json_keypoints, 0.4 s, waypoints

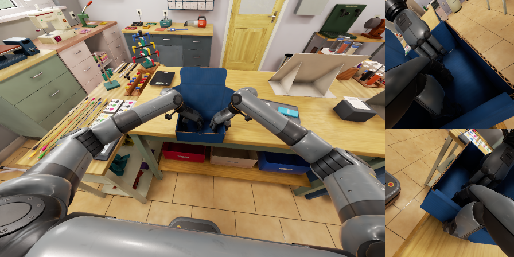R 570 -97 28, 0 -17 -98, -6 98 -17, 24, tips 17 37 122, 26 77 124, 6 77 124, -15 76 121. L 577 62 19, 1 0 -100, -8 100 0, 50, tips 16 -14 124, 27 -80 124, 6 -81 124, -16 -81 121. Base. Head 7 50. Camera 121 7 562, 64 7 -77, 11 -99 0
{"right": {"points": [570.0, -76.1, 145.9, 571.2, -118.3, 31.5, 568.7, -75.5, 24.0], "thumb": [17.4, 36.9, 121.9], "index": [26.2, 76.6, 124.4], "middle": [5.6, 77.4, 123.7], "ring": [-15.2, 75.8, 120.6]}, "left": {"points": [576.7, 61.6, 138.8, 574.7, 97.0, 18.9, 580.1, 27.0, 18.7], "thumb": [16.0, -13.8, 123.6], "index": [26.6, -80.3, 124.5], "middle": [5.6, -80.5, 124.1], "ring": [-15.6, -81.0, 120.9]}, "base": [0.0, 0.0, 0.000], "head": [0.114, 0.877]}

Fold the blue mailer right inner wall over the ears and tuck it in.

{"right": {"points": [571.4, -77.7, 146.0, 571.5, -107.4, 29.3, 570.5, -87.7, 26.0], "thumb": [20.2, 57.0, 113.8], "index": [25.1, 64.2, 122.5], "middle": [5.6, 72.8, 122.7], "ring": [-15.1, 71.7, 120.9]}, "left": {"points": [576.3, 65.2, 116.8, 573.0, 102.1, -2.5, 578.3, 32.4, -3.8], "thumb": [16.3, -14.5, 123.2], "index": [26.6, -79.8, 124.6], "middle": [5.6, -80.7, 124.1], "ring": [-15.3, -80.9, 120.8]}}
